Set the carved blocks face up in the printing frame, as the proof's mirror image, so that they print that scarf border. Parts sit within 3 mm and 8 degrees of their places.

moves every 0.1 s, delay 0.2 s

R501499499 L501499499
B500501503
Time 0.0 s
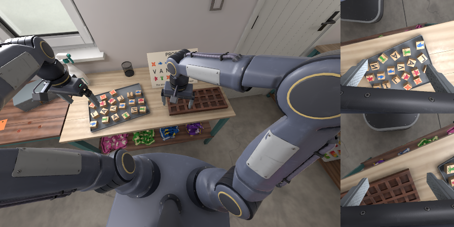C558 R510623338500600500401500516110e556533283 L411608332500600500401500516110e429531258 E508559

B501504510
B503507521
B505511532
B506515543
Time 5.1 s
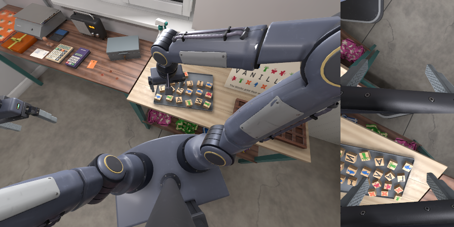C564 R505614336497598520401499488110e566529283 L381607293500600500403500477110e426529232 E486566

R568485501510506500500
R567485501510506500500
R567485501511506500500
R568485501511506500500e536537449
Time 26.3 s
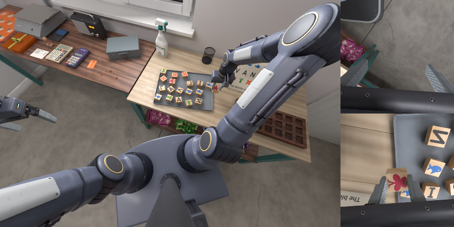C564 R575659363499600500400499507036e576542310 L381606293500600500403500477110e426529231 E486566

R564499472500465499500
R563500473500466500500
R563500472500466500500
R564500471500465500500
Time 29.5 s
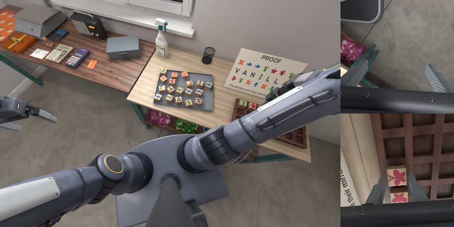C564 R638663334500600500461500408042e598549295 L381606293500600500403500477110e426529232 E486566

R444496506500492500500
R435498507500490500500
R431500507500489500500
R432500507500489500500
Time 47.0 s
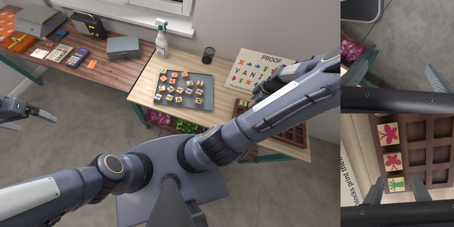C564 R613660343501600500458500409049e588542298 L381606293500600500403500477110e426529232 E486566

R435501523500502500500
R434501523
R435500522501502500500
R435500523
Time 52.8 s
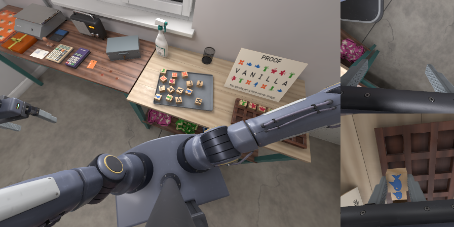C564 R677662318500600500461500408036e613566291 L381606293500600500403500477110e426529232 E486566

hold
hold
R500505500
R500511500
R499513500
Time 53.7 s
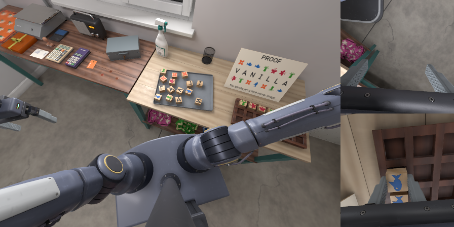C564 R677668318500600500461500408036e615570292 L381606293500600500403500477110e426529232 E486566

R499504500500500500510
R500501500500500500506
hold
hold
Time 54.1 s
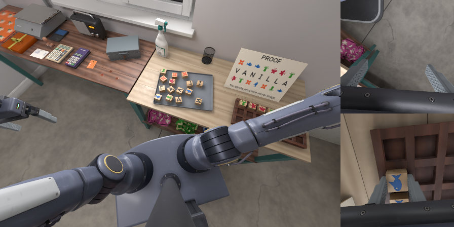C564 R677670318500600500461500408039e616571292 L381606293500600500403500477110e426529232 E486566

R499497499
R499489499
R499480500
R495476502
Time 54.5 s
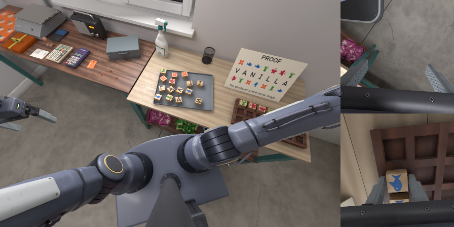C564 R677669318500600500461500408042e615570292 L381606293500600500403500477110e426529232 E486566

R489477506500501500507
R476483512500503500500
R464489519500506500500
R452494525500509500500
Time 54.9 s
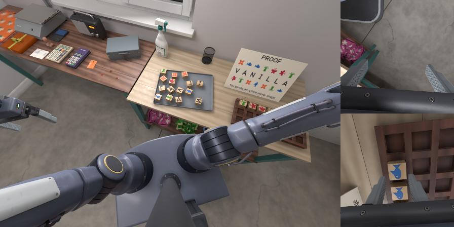C564 R673661320500600500459500409049e611563292 L381606293500600500403500477110e426529232 E486566

R446498529500510500500
R442500531500511500500
R441500532500511501500
R442500531500511501500
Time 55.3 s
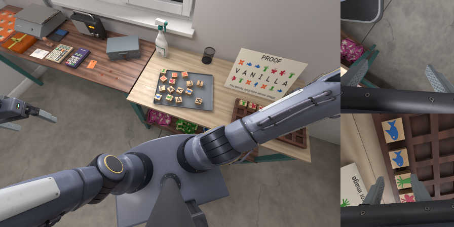C564 R652660332500600500447500415049e602553296 L381606293500600500403500477110e426529232 E486566

R442500532500511500500
R441500532500511500500
R443500531500511500500
R443500531501511500500
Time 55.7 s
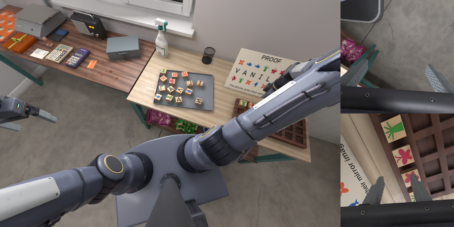C564 R632660344500600500436500423049e595549300 L381606293500600500403500477110e426529232 E486566

R443500531500511501500
R441500531500511501500
R443500530500511500500
R442500531501511500500
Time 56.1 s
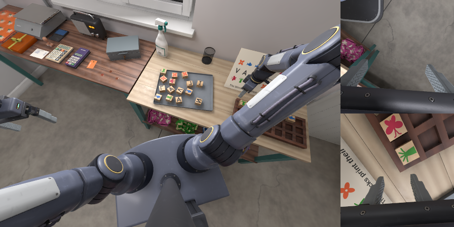C564 R606660359500600500424500435049e586546308 L381606293500600500403500477110e426529231 E486566

R442500531500511500500
R442500531500511501500
R444499531500511501500
R444499531501511500500
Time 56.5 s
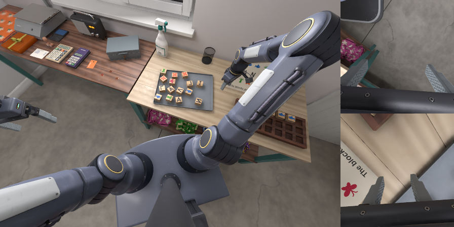C564 R582661373500600499415500447049e578547317 L381606293500600500403500477110e426529231 E486566

R442500531500511500500
R441500531500511500500
R442500532500511501500
R442500532501511500500
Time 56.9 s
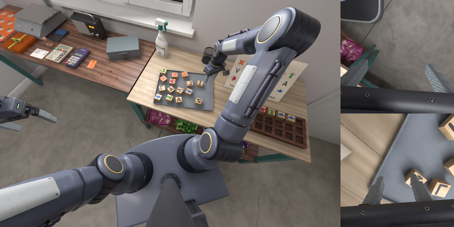C564 R562661384500600499409500459049e570549325 L381606293500600500403500477110e426529231 E486566

R445501530501511500500
R451503526501510500500
R460507521500508501500
R472510515500506501500
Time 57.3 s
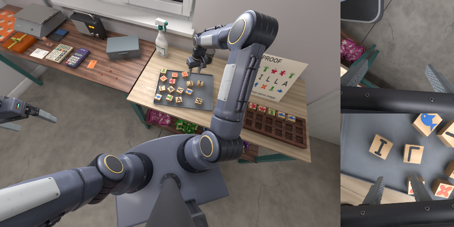C564 R539661398500600500403500474049e556555335 L381606293500600500403500477110e427529231 E486566

R481511510
R492507505501502500500
R498502501
hold
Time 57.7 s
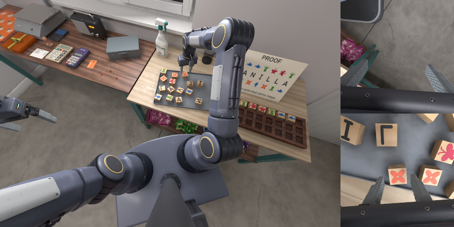C564 R529666404500600500402500482049e547563342 L381606292500600500403500477110e427529231 E486566

hold
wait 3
R502500499
hold
hold
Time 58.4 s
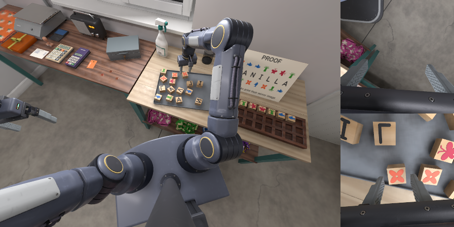C564 R529666404500600500402500482049e547563342 L381606292500600500403500477110e427529231 E486566

hold
R500510499
R500519499
R500518499
R500509500500500500482
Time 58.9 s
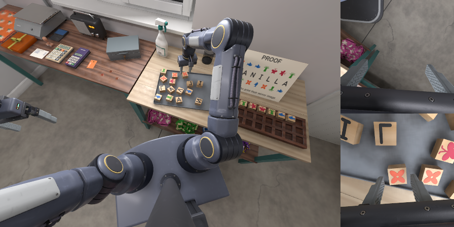C564 R529667404500600500402500482049e547563342 L381606293500600500403500477110e427529231 E486566

hold
hold
hold
hold
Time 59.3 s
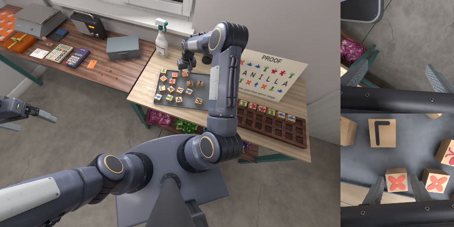C564 R529673404500600500402500482049e547566344 L381606292500600500403500477110e427529231 E486566

hold
R501497499
R501489499500500500493
R500479499
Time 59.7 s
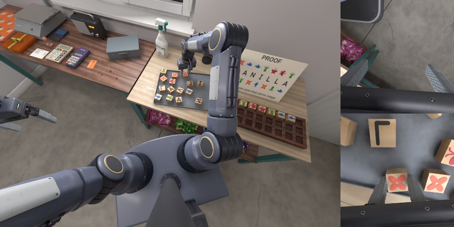C564 R529672404500600500402500482036e547566344 L381606292500600500403500477110e427529231 E486566

R501472499
R504471497
R514476491500501500500
R526484485500503500500
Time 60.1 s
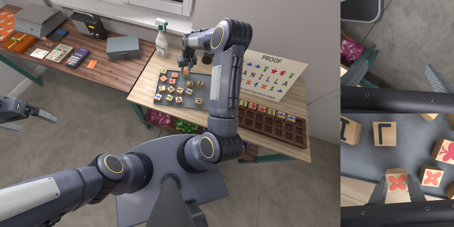C564 R529664404500600500402500482036e548561341 L381606292500600500403500477110e427529231 E486566

R540492479500505500500
R549497474500505500500
R557499469500506500500
R560500467500506500500
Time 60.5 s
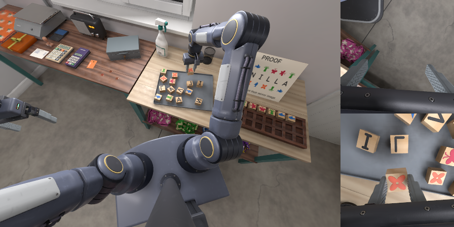C564 R538659398500600500401500486036e553555336 L381606292500600500403500477110e427529231 E486566

R562499466500506500500
R560499466499506500500
R560499467499506500500
R560500467500506500500
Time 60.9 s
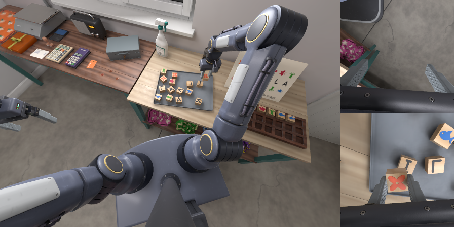C564 R565658384500600500400500495036e568547323 L381606293500600500403500477110e426529231 E486566

R562500466500506500500
R561499466500506500500
R561499467500506499500
R560499467500506499500
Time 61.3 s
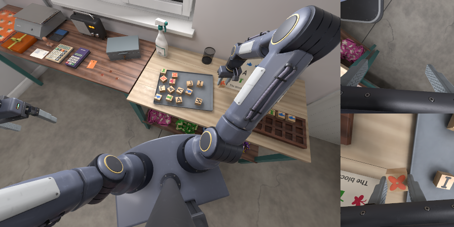C564 R586659371499600500400499502036e575545317 L381606293500600500403500477110e426529231 E486566

R559500467500506500500
R561499467500506500500
R562499466500507500500
R560499467500506499500
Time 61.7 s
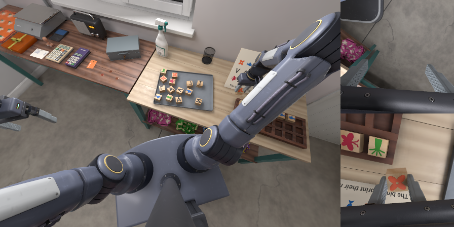C564 R610659358500600500401500511036e583545310 L381606293500600500403500477110e426529231 E486566

R560500466500506499500
R559500467500506500500
R559499467500506500500
R561499467500506500500
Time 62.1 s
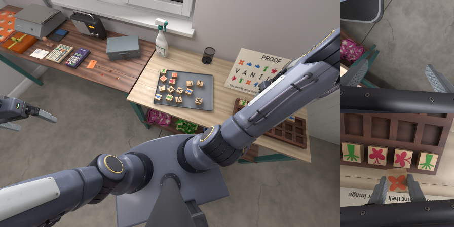C564 R638659342500600500402500521036e593549305 L381606293500600500403500477110e426529232 E486566

R561499467500506499500
R559500467500506499500
R560500466500506499500
R559500467500506500500
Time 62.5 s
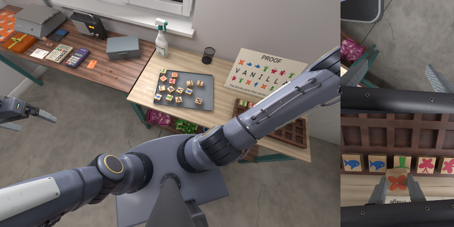C564 R662659328500600500404500529036e603559303 L381606293500600500403500477110e426529232 E486566

R551502472500506500500
R539504478500505499500
R527506485
R516507491500502499500
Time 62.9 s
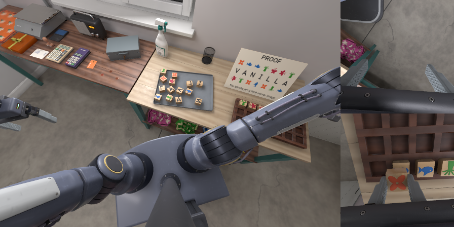C564 R682659317499600500407499536036e613570300 L381606293500600500403500477110e426529232 E486566

R508505496
R502502498
hold
hold
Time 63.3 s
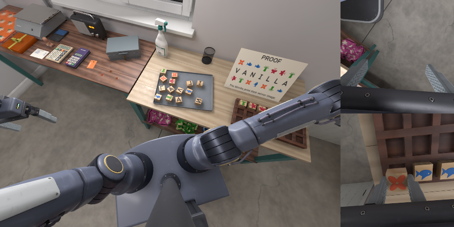C564 R690663312500600500408500539036e618579297 L381606293500600500403500477110e426529232 E486566

hold
hold
R499498500
R498498500
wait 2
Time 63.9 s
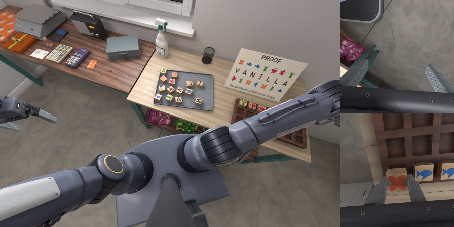C564 R690662312500600500408500539036e618579298 L381606293500600500403500477110e426529232 E486566

hold
R499505499
R499511500
R499513500
R500510500
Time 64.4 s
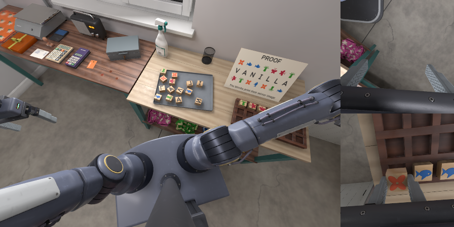C564 R690663312500600500408500539036e617578298 L381606293500600500403500477110e426529232 E486566

R499509499
R499509499
R500506499
R500503500501500500510
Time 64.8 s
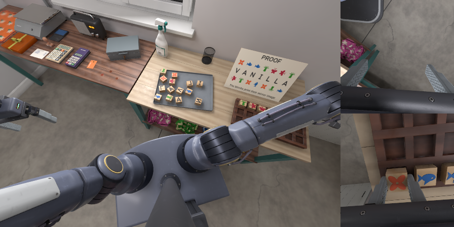C564 R690669312500600500408500539036e619582298 L381606293500600500403500477110e426529232 E486566

R499501500501500500506
hold
hold
hold
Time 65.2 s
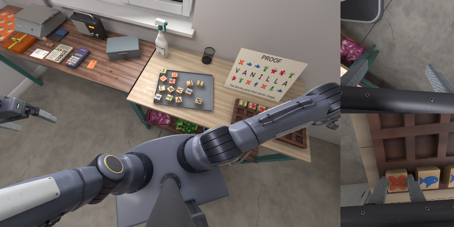C564 R690670312500600500408500539036e619582298 L381606293500600500403500477110e426529232 E486566

hold
R500497499
R500489499
R499480499
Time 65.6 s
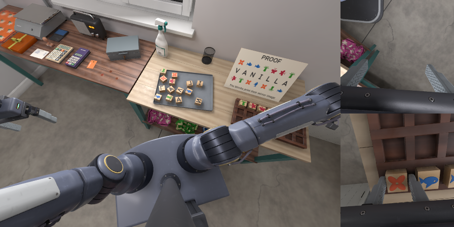C564 R690670312500600500408500539042e619582298 L381606293500600500403500477110e426529232 E486566

R494475501
R486477502500499500506
R472483505500498500500
R459489508500497500500
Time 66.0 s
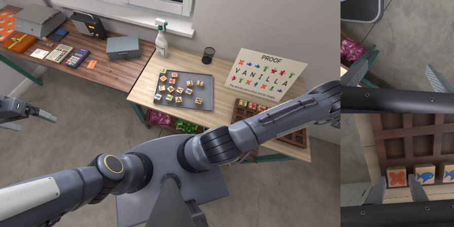C564 R689663313500600500408500539042e616575298 L381606293500600500403500477110e426529232 E486566

R445494512500496500500
R438497513500495500500
R432499514499494500500
R431500514499494501500
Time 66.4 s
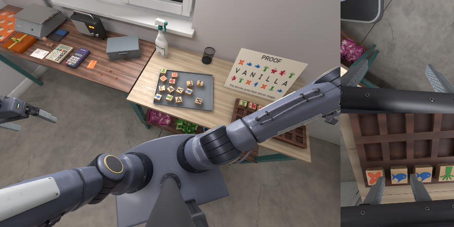C564 R674660316500600501406500535048e608563299 L381606293500600500403500477110e426529232 E486566

R432501513500494501500
R432501513500495501500
R431500513500495501500
R433500513500495501500
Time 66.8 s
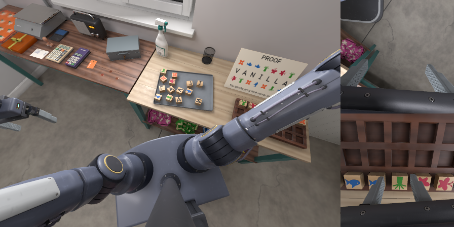C564 R644660323500600500404500526048e592545298 L381606293500600500403500477110e426529232 E486566

R432500514500494500500
R433500514500494500500
R432500514500494501500
R433500513500495501500
